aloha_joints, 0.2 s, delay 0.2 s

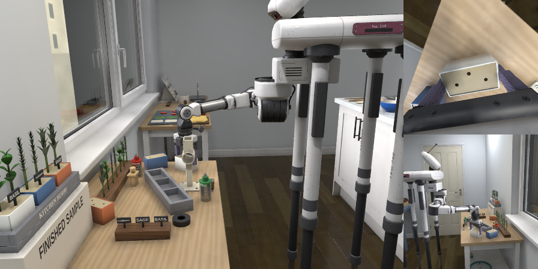R joints 87 88 -97 120 84 -85 -20, 610 -190 47, 0 0 -100, -81 59 0, 100. Torso joints 664. Base. Camera 320 1207 539, 15 -96 -25, -99 -15 -3
[1.524, 1.533, -1.697, 2.101, 1.471, -1.485, -0.353, 0.91, 0.664, 0.000, 0.000, 0.000]

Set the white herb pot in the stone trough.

[1.526, 1.562, -1.665, 2.108, 1.512, -1.497, -0.352, 0.81, 0.665, 0.000, 0.000, 0.000]
